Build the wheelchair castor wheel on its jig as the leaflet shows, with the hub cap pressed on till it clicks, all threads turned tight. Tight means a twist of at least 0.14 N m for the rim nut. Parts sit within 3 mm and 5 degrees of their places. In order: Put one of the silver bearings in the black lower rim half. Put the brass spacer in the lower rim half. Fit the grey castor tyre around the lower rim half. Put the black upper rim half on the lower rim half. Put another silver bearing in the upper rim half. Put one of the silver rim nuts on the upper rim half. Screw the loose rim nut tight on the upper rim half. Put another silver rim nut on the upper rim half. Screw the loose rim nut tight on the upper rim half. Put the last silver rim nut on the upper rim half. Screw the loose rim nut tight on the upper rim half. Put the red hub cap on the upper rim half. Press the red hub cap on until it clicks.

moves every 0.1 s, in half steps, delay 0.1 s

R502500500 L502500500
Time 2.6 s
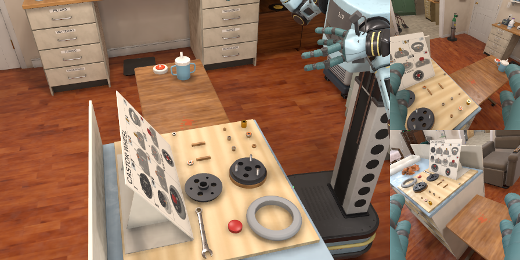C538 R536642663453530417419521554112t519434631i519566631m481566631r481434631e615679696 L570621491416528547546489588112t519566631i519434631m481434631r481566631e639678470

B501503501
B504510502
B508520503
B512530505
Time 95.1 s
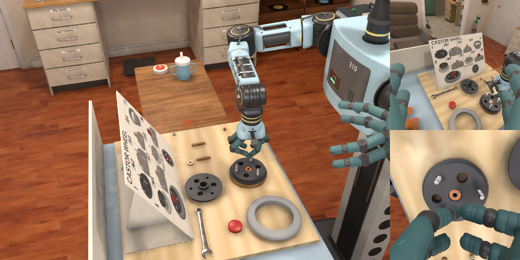C538 R528707482500600500400500496000t501500633i519513606m481513606r481487605e528646558 L562620400412528538536489593112t519566631i519434631m481434631r481566631e633678386

R496562502
R498556502
R500542502
R502528502
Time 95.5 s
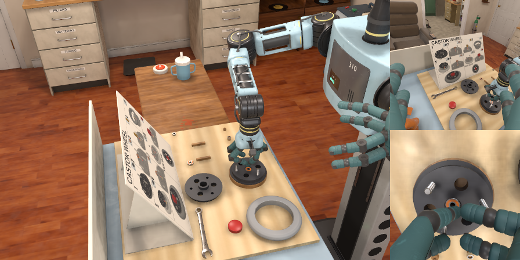C538 R528716482500600500400500496000t501500633i519513606m481513606r481487605e528650557 L562621400412528538536489593112t519566631i519434631m481434631r481566631e633678386

R502520502
R504516502
R504518504
R502522504
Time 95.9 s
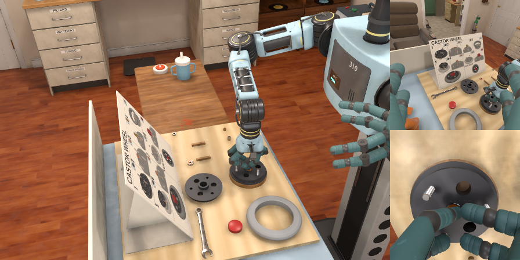C538 R528718481500600500400500496000t501502632i519513606m481513606r481487605e529652557 L562620400412527538536489593112t519566631i519434631m481434631r481566631e633678386

R500522504t500497501
Rt500495502
hold
Rt500493503
Rt500492503
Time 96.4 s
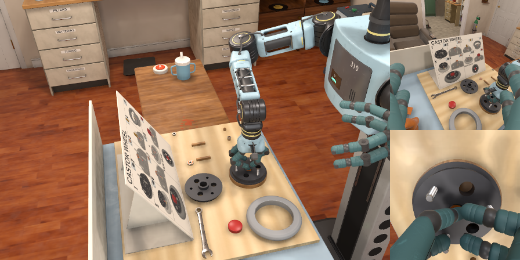C538 R529719481499600500400499496000t501505630i519513606m481513606r481487605e529652557 L563620400412527538536489593112t519566631i519434631m481434631r481566631e633678386

Rt500491503
Rt500490504
hold
R498510504t500489504
R498492504t500490504e498490500
R500468504t500489504e496478502
R504444502
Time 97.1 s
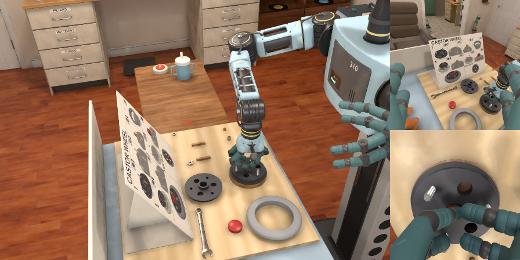C538 R528718481500600500400500496000t501501632i519513606m481513606r481487605e529652557 L562621400412528538536489593112t519566631i519434631m481434631r481566631e633678386

R508432503t500497501
R506438502t500505498
R504456502t500507498
hold
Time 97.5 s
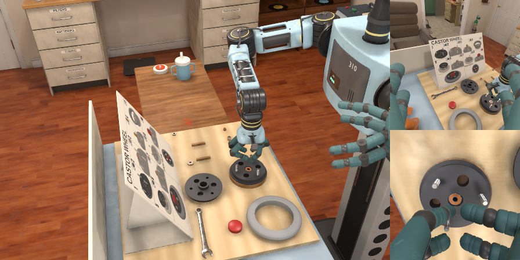C538 R529707482500600500400500496000t501496634i519513606m481513606r481487605e528646558 L562620400412527538536489593112t519566631i519434631m481434631r481566631e633678386

hold
hold
R502498502
hold
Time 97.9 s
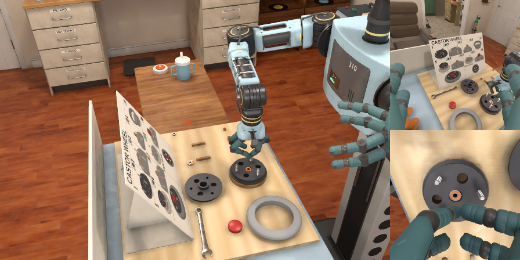C538 R529706481500600500400500496000t501500633i519513606m481513606r481487605e528646558 L562621400412528538536489593112t519566631i519434631m481434631r481566631e633678386

hold
hold
R500524504
R498546504
R496560504
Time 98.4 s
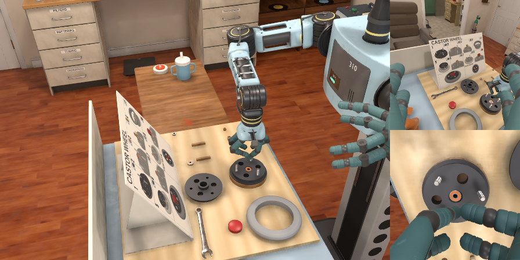C538 R528708482500600500400500496000t501500633i519513606m481513606r481487605e528646558 L562621400412528538536489593112t519566631i519434631m481434631r481566631e633678386

R498558504
R498544504
R502530502
R504516502
